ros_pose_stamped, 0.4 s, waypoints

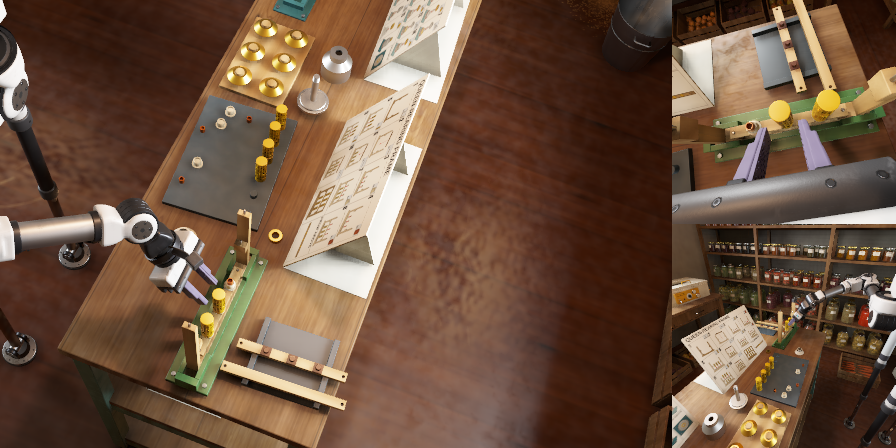R 726 -150 923, 57 -1 -82, -1 -100 1, 35. Base. Camera 1015 -739 2404, -6 49 -87, 94 32 12
pose: {position: {x: 0.7257, y: -0.1501, z: 0.9229}, orientation: {x: 0.954, y: -0.005, z: 0.301, w: 0.005}}
gripper: {position: 0.0351}
base: {forward: 0.0000, left: 0.0000, turn_left: 0.000}

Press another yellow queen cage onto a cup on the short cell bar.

pose: {position: {x: 0.7001, y: -0.1215, z: 0.9416}, orientation: {x: 0.954, y: -0.005, z: 0.300, w: 0.005}}
base: {forward: 0.0000, left: -0.0001, turn_left: 0.000}
